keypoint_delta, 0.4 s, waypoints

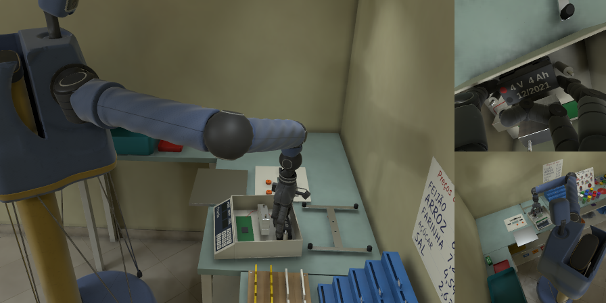R 186 993 1238, -7 100 0, -41 -3 -91, 61, tips 0 -68 176, 15 56 182, -15 -26 119. Base. Camera 1048, 0 49 87, 100 1 0

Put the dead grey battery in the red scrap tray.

R501487502495499487506501514t500508501i500469497m500500500 B500500500
